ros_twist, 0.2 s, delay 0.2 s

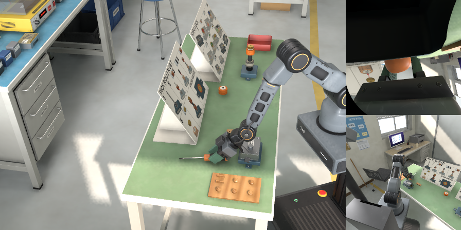R 581 -40 842, 67 -22 -71, 32 95 0, 33. Base. Camera 1055 1266 2142, -19 -77 -61, -96 28 -5

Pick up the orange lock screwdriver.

twist: {linear: {x: -0.001, y: -0.001, z: 0.055}, angular: {x: 0.00, y: 0.00, z: 0.00}}
gripper: {position: 0.020}
cmd_vel: {linear: {x: 0.000, y: 0.000}, angular: {z: 0.00}}
